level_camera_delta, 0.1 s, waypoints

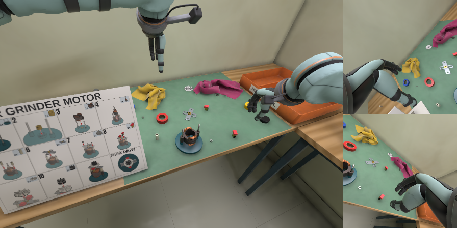R 270 306 331, 0 100 0, 3 0 100, 22, tips 12 22 104, 20 57 105, 5 57 105. L -37 177 407, 2 100 -1, 27 -1 -96, 72, tips 13 3 105, 21 -81 105, 6 -81 105. Base. Camera 507, 1 69 73, 100 -2 0

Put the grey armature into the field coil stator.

R500500500500500500501t500499500 L406469500500500500501t500499500i500500500m500500500 B500500500
